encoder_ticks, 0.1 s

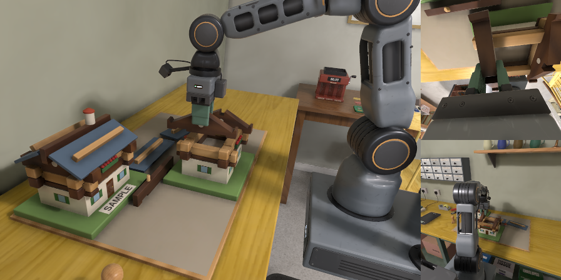R joints -15 9 101 -1 69 10, 462 104 1034, 1 -1 -100, 8 -100 1, 23. Torso joints 438. Base. Camera 254 710 1289, 26 -86 -44, -95 -32 6
1880,2152,3201,2042,2832,2167,23,438,0,0,2048

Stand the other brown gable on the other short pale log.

1865,2135,3250,2044,2805,2226,0,439,0,0,2048
